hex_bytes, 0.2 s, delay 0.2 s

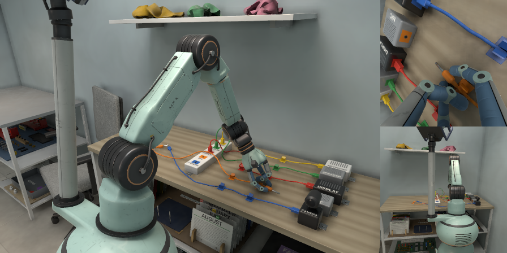R 278 596 863, 49 80 -35, -65 60 46, 31, tips 0 29 103, 18 10 146, -18 10 147. Base. Camera 622, -1 37 93, 100 3 0

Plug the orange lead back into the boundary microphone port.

8007FF804800800800C7D800800800800800800800800800800800800
